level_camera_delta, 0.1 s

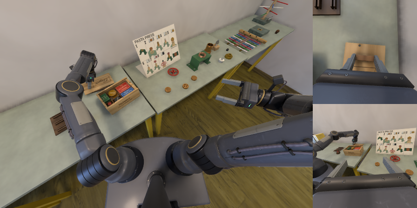R 299 375 299, -84 21 49, 52 6 85, 110. L -521 615 531, -41 88 -26, -53 0 85, 55. Base. Camera 649, 0 86 51, 100 0 0

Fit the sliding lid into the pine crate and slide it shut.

R500500500 L500493500500500500490 B500500500
